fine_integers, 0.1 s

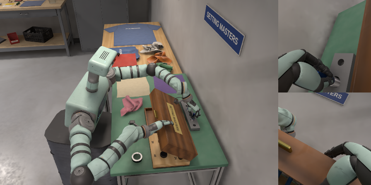R 517 -144 1013, 43 55 -72, 76 21 62, 81, tips 14 -6 103, 18 88 105, 3 90 105. L 686 82 902, 0 0 -100, -93 37 0, 1, tips 13 -33 104, 18 -42 104, 2 -52 105. Base. Camera 539 -955 1847, -14 79 -60, 99 16 -2
51663,-14401,101281,15575,23834,11507,8060,1363,-634,10300,1751,8774,10469,340,8965,10527,68573,8185,90237,-17647,25987,-17,136,1275,-3303,10361,1792,-4237,10383,188,-5161,10508,0,0,0

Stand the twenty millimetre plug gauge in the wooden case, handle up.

51673,-14394,101295,15578,23842,11484,8060,1348,-494,10366,1754,8909,10377,337,8960,10529,68600,8220,90239,-17644,25980,-17,0,1338,-4846,9714,1727,-3992,10280,396,-3692,9730,-4,1,0
